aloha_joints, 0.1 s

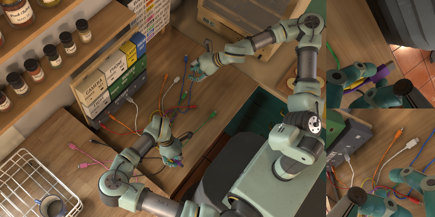R joints 121 61 -125 127 -128 53 38, 521 -238 190, 58 28 -76, -69 -33 -64, 32, tips 0 28 102, 19 11 146, -19 11 147. L joints 89 25 -103 112 -98 94 -122, 328 71 62, -43 -2 -90, -90 -6 43, 24, tips 0 -28 102, 12 -8 146, -15 -7 147. Torso joints 385. Base. Camera 148 435 1333, 27 -36 -89, -77 -64 2
[1.561, 0.443, -1.801, 1.957, -1.712, 1.646, -2.135, 0.17, 0.000, -0.028, 0.102, 0.012, -0.008, 0.146, -0.015, -0.007, 0.147, 2.113, 1.062, -2.181, 2.217, -2.236, 0.926, 0.657, 0.22, 0.000, 0.028, 0.102, 0.019, 0.011, 0.146, -0.019, 0.011, 0.147, 0.385, 0.000, 0.000, 0.000]

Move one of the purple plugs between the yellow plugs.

[1.504, 0.400, -1.720, 1.943, -1.718, 1.574, -1.836, 0.06, 0.000, -0.028, 0.102, 0.005, -0.007, 0.143, -0.008, -0.007, 0.145, 2.113, 1.062, -2.181, 2.217, -2.236, 0.926, 0.658, 0.22, 0.000, 0.028, 0.103, 0.019, 0.010, 0.146, -0.018, 0.010, 0.147, 0.385, 0.000, 0.000, 0.000]
